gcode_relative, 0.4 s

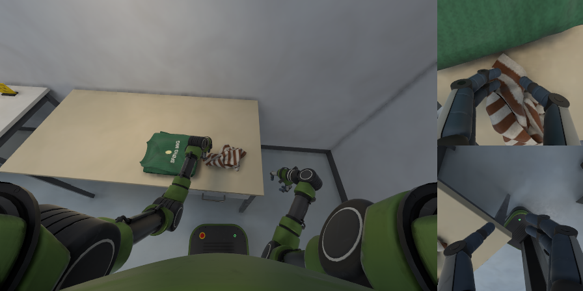R 387 -333 867, 2 4 -100, -76 -65 -4, 51, tips 0 -35 146, 12 33 147, -12 34 146. L 588 76 849, 0 0 -100, 90 -44 0, 31, tips 0 24 146, 12 -23 147, -12 -24 147. Base. Head 0 57. Camera 103 -1 1714, 54 0 -84, 0 -100 0

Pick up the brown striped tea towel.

T1 G91 G1 X0.0 Y0.0 Z0.0 A0.0 B0.0 C0.0 S51.9
T2 G91 G1 X-0.3 Y2.0 Z-9.9 A0.0 B0.0 C0.5 S30.9
